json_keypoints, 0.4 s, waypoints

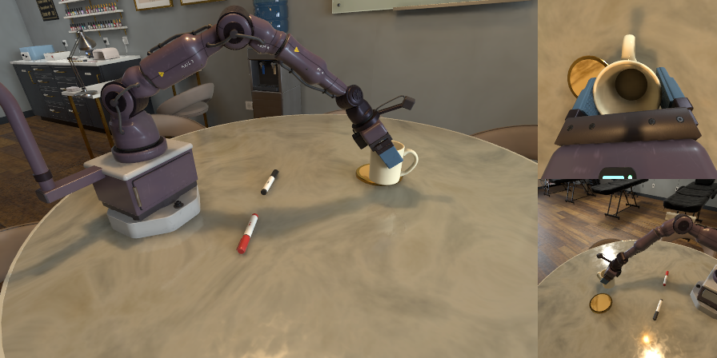R 518 345 121, 50 27 -82, 49 -87 1, 79. Camera 687 -428 462, -51 72 -47, 84 54 -8
{"arm": {"points": [457.7, 312.3, 219.8, 493.5, 388.6, 121.0, 542.1, 301.9, 121.7]}}

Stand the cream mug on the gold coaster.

{"arm": {"points": [434.1, 383.7, 212.3, 458.0, 461.9, 113.7, 515.4, 393.4, 113.8]}}
